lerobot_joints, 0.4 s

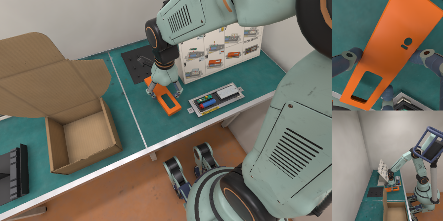R joints -7 0 121 -2 46 91, 372 48 55, 0 1 -100, 13 -99 -1, 69, tips 0 -47 147, 35 21 146, -35 21 146. Torso joints 73. Base. Head -25 63. Camera 64 184 547, 41 -19 -89, -42 -91 0
{"j1.pos": -7.4, "j2.pos": 0.3, "j3.pos": 120.6, "j4.pos": -1.8, "j5.pos": 45.8, "j6.pos": 91.0, "grip.pos": 49, "thumb_x.pos": 0.0, "thumb_y.pos": -46.7, "thumb_z.pos": 146.5, "index_x.pos": 34.8, "index_y.pos": 20.7, "index_z.pos": 145.9, "middle_x.pos": -35.2, "middle_y.pos": 20.8, "middle_z.pos": 146.1, "t1.pos": 73.0, "forward.pos": 0.0, "left.pos": 0.0, "turn_left.pos": 0.0, "pan.pos": -24.8, "tilt.pos": 63.0}

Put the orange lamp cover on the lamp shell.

{"j1.pos": 4.2, "j2.pos": -5.7, "j3.pos": 125.1, "j4.pos": 1.3, "j5.pos": 47.4, "j6.pos": 47.1, "grip.pos": 38, "thumb_x.pos": 0.0, "thumb_y.pos": -38.0, "thumb_z.pos": 145.4, "index_x.pos": 32.7, "index_y.pos": 15.0, "index_z.pos": 144.9, "middle_x.pos": -32.0, "middle_y.pos": 14.2, "middle_z.pos": 145.1, "t1.pos": 73.0, "forward.pos": 0.1, "left.pos": 0.0, "turn_left.pos": 0.0, "pan.pos": -24.7, "tilt.pos": 63.0}
